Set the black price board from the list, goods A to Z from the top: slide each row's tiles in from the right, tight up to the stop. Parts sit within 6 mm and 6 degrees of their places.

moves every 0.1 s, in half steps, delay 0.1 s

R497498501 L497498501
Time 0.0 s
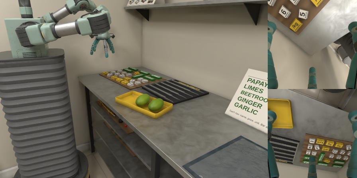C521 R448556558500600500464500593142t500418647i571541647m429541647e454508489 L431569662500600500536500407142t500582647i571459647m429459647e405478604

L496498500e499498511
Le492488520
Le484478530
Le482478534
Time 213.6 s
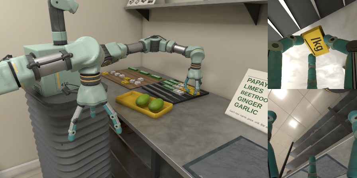C521 R466584386500600500570500571142t500418647i571541647m429541647e406537351 L589613533500600500583500556044t500533647i524487646m474484646e527543566

L491544506502496501500
L490540507
L491528509501498498500
L489518512
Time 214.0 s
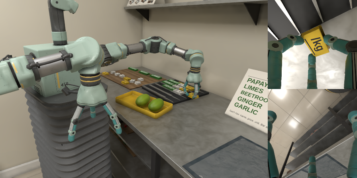C521 R466585386500600500570500571142t500418647i571541647m429541647e406537351 L588620534499600500582500558044t500533647i524487646m474484646e527545566

L483506524
L472500539
L466496547
L469496544
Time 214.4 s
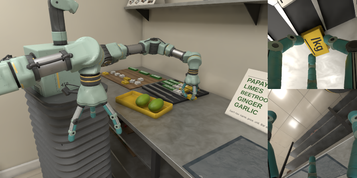C521 R466585386500600500570500571142t500418647i571541647m429541647e406537351 L585622538500600500582499558044t500533647i524487646m474484646e523550572

L477496528
hold
hold
L497496500
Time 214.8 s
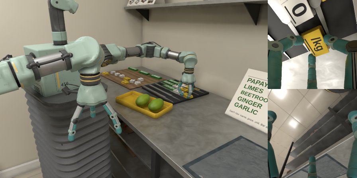C521 R466584386500600500570500571142t500418647i571541647m429541647e406537351 L582622543500600500582500558044t500533647i524487646m474484646e520554575

hold
Lt500491497i500504499m504506498
L496494502t500497499i500501499m501502499
L496494502502500501500t500501500i501500500m499500500
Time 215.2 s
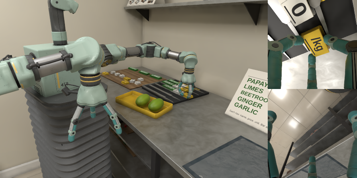C521 R466585386500600500570500571142t500418647i571541647m429541647e406537351 L582622543500600500582500558044t500533647i524487646m475484646e520554575

L496492502t500502500i502499500m498499500
L497490498506500502500t500503500i504498500m497499500
L499486492519500501500t500504500i505498500m496498500
L499480484533500502500t500508500i510494501m491496500
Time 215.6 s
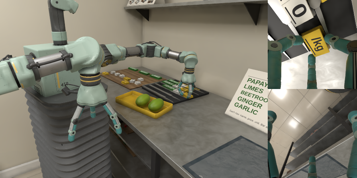C521 R466585386500600500570500571142t500418647i571541647m429541647e406537351 L582622543499600502582499558050t500537647i526486645m472482646e521552574

L501478478542500503500t500505500i509494501
L505480479544500504500
L517486490532500503500
R497498500 L528494505
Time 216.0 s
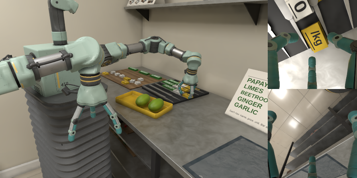C521 R466585386500600500570500571142t500418647i571541647m429541647e406537351 L583619541498597523582488556066t500542647i535480646m465479646e527542565

L530498524
L519500536
L494498553
L470498567
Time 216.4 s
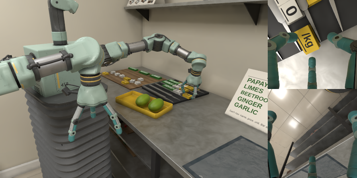C521 R466585386500600500570500572142t500418647i571541647m429541647e406537351 L588619544497595530582485556068t500542647i536480646m464479646e530540559

L453496577
L447496578
L448498576e441610579
L452498571
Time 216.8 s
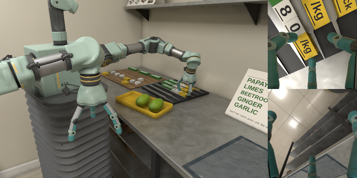C521 R466584386500600500570500571142t500418647i571541647m429541647e406537351 L581619557497595530582485555068t500542647i536480646m464478646e521553574

L459498557
L473496537504498501500
L486494517
L494492505e503486500
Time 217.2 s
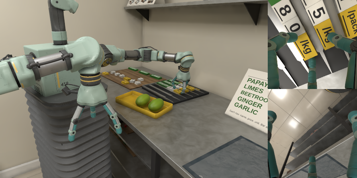C521 R466584386500600500570500571142t500418647i571541647m429541647e406537351 L576620566497595530582485556068t500542647i536479646m463479646e514564580

L498490496e508478496
L501484491497500500500m502501500e512472494
L502474494486500500500e503490500
L505460503472502497500e489510509
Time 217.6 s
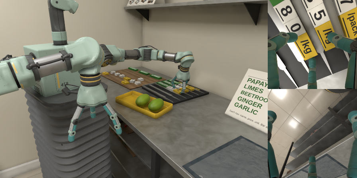C521 R466585386500600500570500571142t500418647i571541647m429541647e406537351 L576619565497595531581485556068t500542647i536479646m463479646e515561580

L517446524458510497500
L531438542451518497500
L538448550462520498500
L536464543478516499500
